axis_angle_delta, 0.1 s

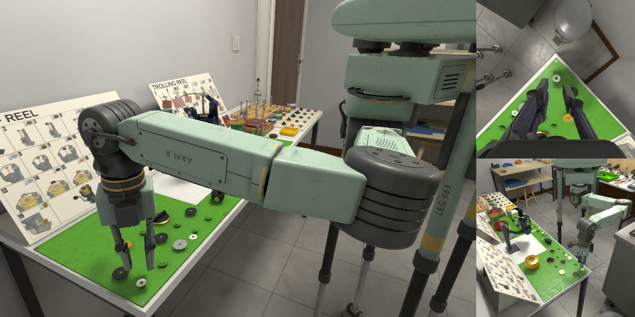R 751 -57 64, 0 0 -100, 98 -20 0, 26. Base. Camera 791 367 431, -46 -79 -41, -87 50 1

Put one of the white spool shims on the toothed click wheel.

position: 0.3 0.7 -1.5; rotation: 0.23 -0.97 0.10 0.3
base: 0.0 0.0 0.0
